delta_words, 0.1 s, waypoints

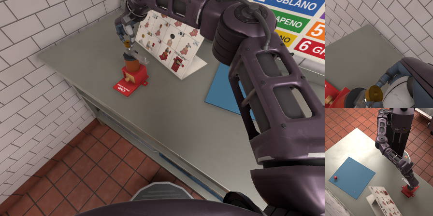R -127 328 496, 0 100 0, -81 0 59, 14, tips 13 21 104, 13 57 105, 5 38 53, -9 36 47, -18 35 43. Base. Head -2 57. Camera 515, 0 84 54, 100 0 0

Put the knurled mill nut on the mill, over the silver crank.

R right 1 down 9 cw 1 close 14t502516496i502486496m500499501r501499501l500500500 B500501500 E497499
